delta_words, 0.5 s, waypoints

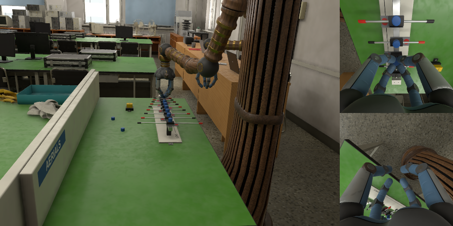R 274 460 2046, 0 100 0, 10 0 -99, 39, tips 0 -29 179, 29 0 179, 0 29 179, -29 0 179. L -17 484 1834, 0 100 0, -63 0 -78, 12, tips 0 16 177, 16 0 177, 0 -16 177, -16 0 177. Base. Camera 624, 1 31 95, 100 -4 0

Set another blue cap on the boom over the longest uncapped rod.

R open 1t500500500i500500500m500500500r500500500 L down 15 close 12t500473481i462501470m502538470r536501472 B500500500
